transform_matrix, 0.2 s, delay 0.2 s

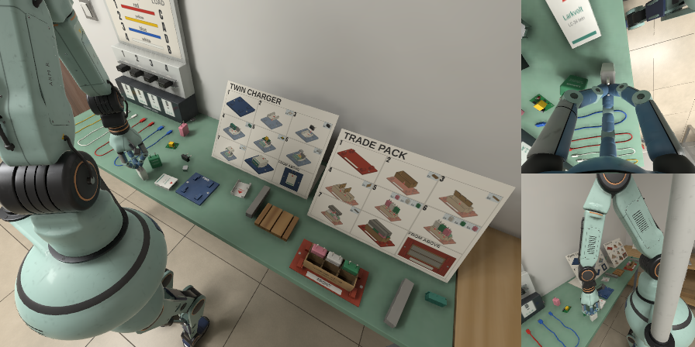R 243 196 906, 0 0 -100, -71 70 0, 0, tips 0 -8 147, 7 4 147, -7 4 147. Base. Camera -69 -494 1537, 59 34 -73, 52 -86 2
matrix: -0.704 -0.710 0.000 0.243 -0.710 0.704 0.000 0.196 0.000 0.000 -1.000 0.906; gripper: 0.000; thumb: 0.000 -0.008 0.147; index: 0.007 0.004 0.147; middle: -0.007 0.004 0.147
base: 0.000 0.000 0.000

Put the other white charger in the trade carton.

matrix: -0.704 -0.710 0.000 0.243 -0.710 0.704 0.000 0.196 0.000 0.000 -1.000 0.918; thumb: 0.000 -0.004 0.145; index: 0.002 0.001 0.144; middle: -0.004 0.002 0.145
